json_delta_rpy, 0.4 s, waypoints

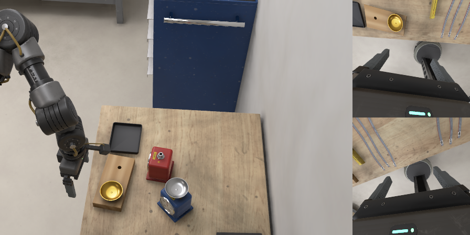R 456 33 254, 0 0 -100, 0 -100 0, 110. L 359 423 266, 0 0 -100, 0 -100 0, 110. Camera 727 -286 1508, -9 62 -78, 98 19 4

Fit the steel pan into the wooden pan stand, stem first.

{"right": {"position": {"x": 0.1, "y": -0.1, "z": -38.1}, "rotation": {"roll": 0.0, "pitch": -0.1, "yaw": 0.0}}, "left": {"position": {"x": 0.2, "y": 0.0, "z": -37.1}}}
